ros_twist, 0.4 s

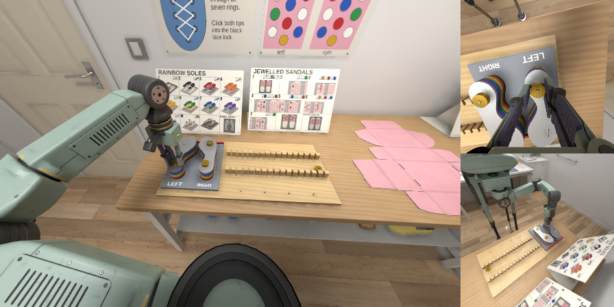R 598 219 93, 0 0 -100, 21 98 0, 25. Base. Head 3 45. Camera 237 4 496, 71 4 -71, 5 -100 0

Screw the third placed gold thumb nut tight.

twist: {linear: {x: 0.000, y: -0.001, z: 0.000}, angular: {x: 0.00, y: 0.01, z: 0.09}}
gripper: {position: 0.040}
cmd_vel: {linear: {x: 0.000, y: 0.000}, angular: {z: 0.000}}
head: {pan: 0.00, tilt: 0.00}
